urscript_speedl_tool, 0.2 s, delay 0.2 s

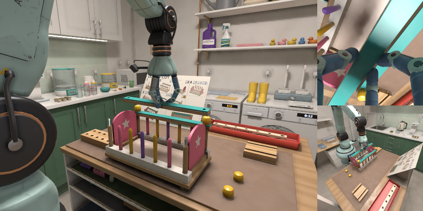R 11 138 591, 1 100 0, 55 -1 83, 24, tips 0 -26 146, 12 11 143, -13 11 143. Base. Camera 354, 0 24 97, 100 1 0

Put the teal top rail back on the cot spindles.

speedl(in_tool([0.018, -0.135, 0.080, 0.01, 0.00, 0.04]), a=5)
rq_move(239)
set_thumb([0.000, 0.000, 0.000])
set_index([0.000, 0.000, 0.000])
set_middle([0.000, 0.000, 0.000])
set_base([0.000, 0.000, 0.00])
